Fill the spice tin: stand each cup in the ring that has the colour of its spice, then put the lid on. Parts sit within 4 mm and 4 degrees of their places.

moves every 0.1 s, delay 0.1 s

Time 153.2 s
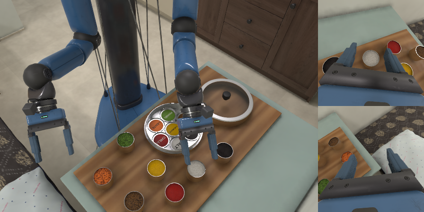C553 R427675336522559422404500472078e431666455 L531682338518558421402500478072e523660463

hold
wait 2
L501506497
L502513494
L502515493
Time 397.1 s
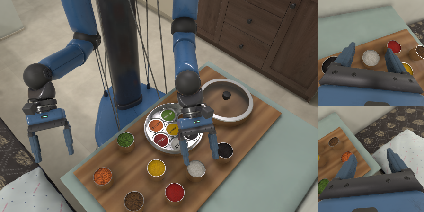C553 R427675336522559422404500472078e431666455 L531683338518558421403500478078e523660464

hold
hold
hold
L501506497
L501512495
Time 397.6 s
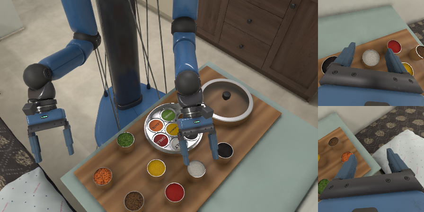C553 R427675336522559422404500472078e431666455 L531683338518558421403500478078e523660464

L501514494
L501512494
L501509495
L501506498499500500467
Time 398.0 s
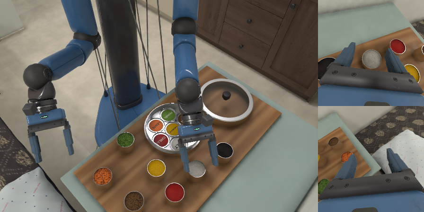C553 R427675336522559422404500472078e431666455 L532689335518558421403500478078e523659462

L501503499
L500503500
hold
hold
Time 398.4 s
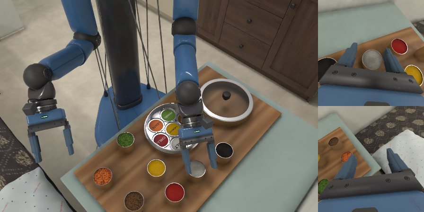C553 R427675336522559422404500472078e431666455 L532691335518557420403500478061e523659461

hold
hold
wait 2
L500492500
L500484501500500500533
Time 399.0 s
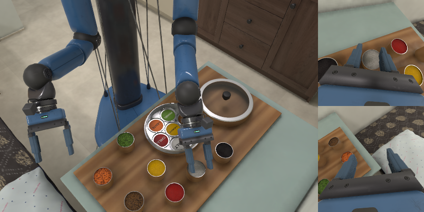C553 R427675336522559422404500472078e431666455 L532690335518558420403500478045e523659461

L499478504
L499478507
L499489508
L499501506
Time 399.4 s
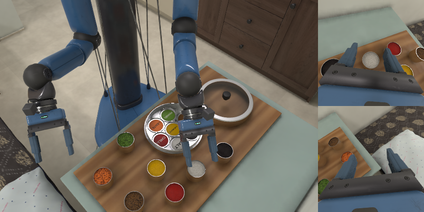C553 R427675336522559422404500472078e431666455 L531682337518557420402500478075e523659462

L499504503
hold
hold
L500500501
L500501500
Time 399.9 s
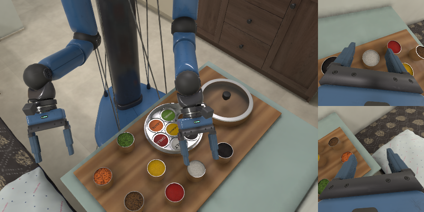C553 R427675336522559422404500472078e431666455 L531683338518557420403500478078e523660464

L501506497
L501512495
L501514494
L501512494
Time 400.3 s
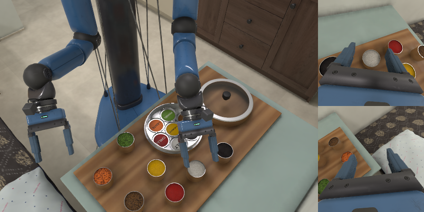C553 R427675336522559422404500472078e431666455 L531686337518557420403500478078e523660463

L501509496
L501506498500500500467
L500503499
L500502499
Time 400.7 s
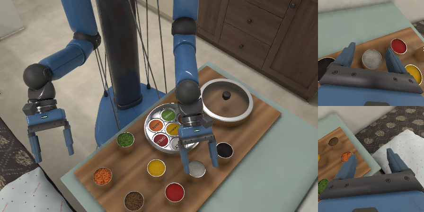C553 R427675336522559422404500472078e431666455 L532690335518557420403500478078e523659462

hold
hold
L500499500
hold
